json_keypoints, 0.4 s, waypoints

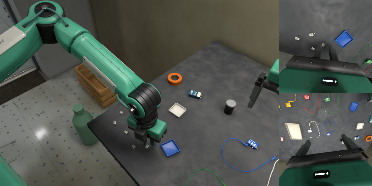R 591 -363 1073, 0 0 -100, 0 100 0, 110. L 471 -85 829, 1 -5 -100, 10 -99 6, 25. Camera 165 -330 1497, 51 45 -73, 62 -78 -5
{"right": {"points": [591.4, -363.0, 1192.9, 591.2, -427.8, 1072.8, 591.1, -297.8, 1073.0]}, "left": {"points": [470.1, -78.1, 948.6, 473.4, -107.2, 830.1, 468.9, -62.1, 827.6]}}

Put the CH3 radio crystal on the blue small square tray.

{"right": {"points": [591.4, -362.6, 1193.3, 591.3, -427.4, 1073.3, 591.2, -297.4, 1073.4]}, "left": {"points": [470.9, -82.1, 946.4, 473.4, -104.9, 826.5, 469.1, -59.7, 826.4]}}
